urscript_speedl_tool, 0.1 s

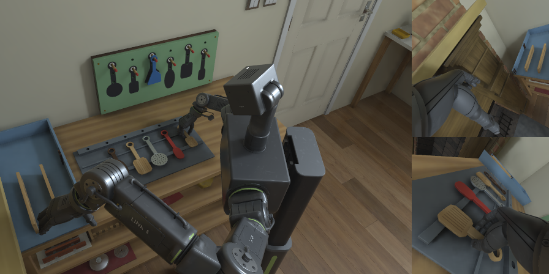R 28 1250 1231, 0 100 0, -86 0 -52, 16, tips 12 24 105, 20 53 105, 5 53 105, -9 34 55, -18 33 50. L -231 730 418, 0 100 0, 100 0 2, 81, tips 13 10 103, 18 -89 104, 3 -90 105, -11 -90 102, -24 -88 86. Base. Camera 1276, 7 71 70, 99 -10 0

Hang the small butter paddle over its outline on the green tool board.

speedl(in_tool([0.001, 0.001, -0.052, 0.00, 0.00, 0.00]), a=5) # right
rq_move(254) # right
set_thumb([-0.001, 0.045, -0.014]) # right
set_index([-0.010, -0.015, 0.000]) # right
set_middle([0.000, -0.020, -0.006]) # right
set_ring([0.000, 0.000, -0.020]) # right
set_little([0.003, -0.001, -0.014]) # right
speedl(in_tool([0.000, 0.000, 0.000, 0.00, 0.00, 0.00]), a=5) # left
rq_move(0) # left
set_thumb([0.000, 0.000, 0.000]) # left
set_index([0.000, 0.000, 0.000]) # left
set_middle([0.000, 0.000, 0.000]) # left
set_ring([0.000, 0.000, 0.000]) # left
set_little([0.000, 0.000, 0.000]) # left
set_base([0.000, 0.000, 0.00])
